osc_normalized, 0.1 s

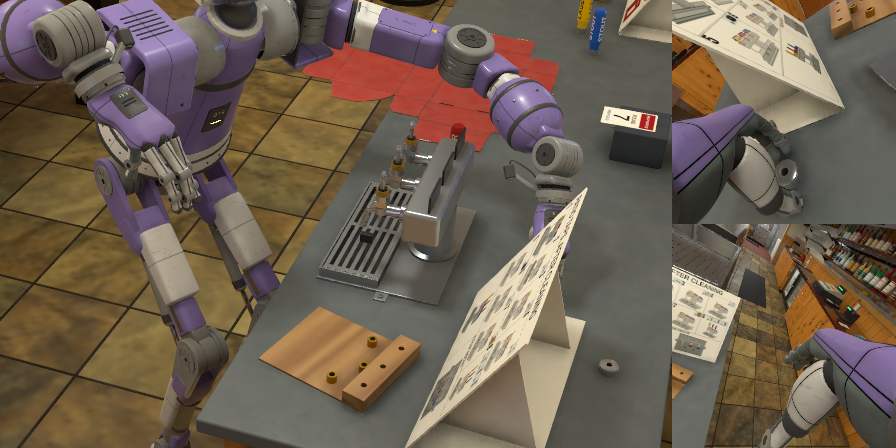R 523 -453 424, 12 7 -99, 98 12 12, 96, tips 15 -12 123, 21 106 124, 4 106 125, -13 107 122. L 660 240 16, 0 0 -100, -68 74 0, 48, tips 15 -16 124, 24 -78 126, 7 -78 125, -10 -40 66. Base. Camera 1568 -1140 1212, -60 57 -56, 67 74 4

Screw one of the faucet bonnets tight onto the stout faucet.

[0.000, 0.000, 0.000, 0.000, 0.000, 0.000, -1.00, 0.000, 0.000, 0.000, 0.000, 0.000, 0.000, 0.000, 0.000, 0.000, 0.000, 0.000, 0.000, 0.000, 0.000, 0.000, 0.000, 0.000, 0.000, 0.03, 0.000, -0.013, -0.001, 0.000, 0.000, 0.000, 0.000, 0.010, 0.000, 0.000, 0.000, 0.000, 0.000, 0.000, 0.000]
